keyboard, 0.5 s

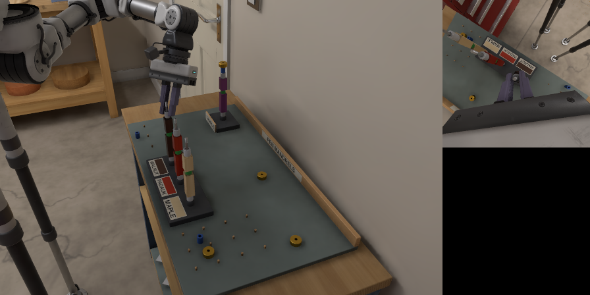R -137 486 839, -18 90 -41, -91 0 41, 14. Base. Camera 685, 0 58 81, 100 0 0

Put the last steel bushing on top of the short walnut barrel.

> d1 f2 z16
